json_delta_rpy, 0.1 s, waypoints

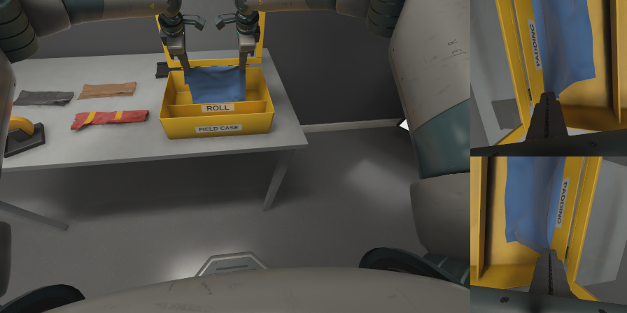R 834 -105 1007, 38 0 -92, 92 -2 38, 3. L 837 112 1007, 38 -1 -92, -92 1 -38, 2. Base. Head -6 54. Camera 129 -7 1386, 58 -6 -82, -10 -100 0

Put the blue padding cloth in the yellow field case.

{"right": {"position": {"x": 14.8, "y": -1.8, "z": -17.7}, "rotation": {"roll": 0.0, "pitch": -0.1, "yaw": 0.0}}, "left": {"position": {"x": 15.1, "y": -2.1, "z": -16.7}, "rotation": {"roll": 0.0, "pitch": -0.2, "yaw": 0.1}, "grip": 0.00}, "base": {"forward": 0.0, "left": -0.5, "turn_left": 0.0}}
